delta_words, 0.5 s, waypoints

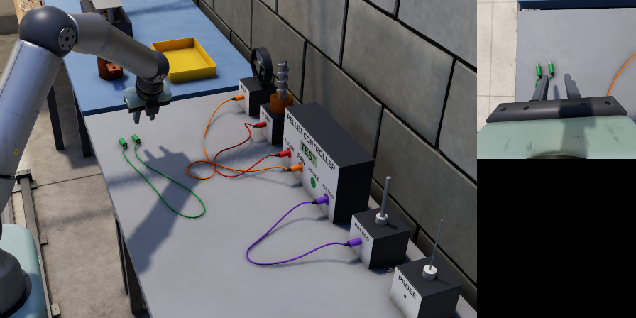R -247 829 1439, -22 87 45, 90 0 44, 32. Base. Camera 925, 0 56 83, 100 -1 0

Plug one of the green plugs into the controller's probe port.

R left 26 down 27 away 19 ccw 6 B500500500
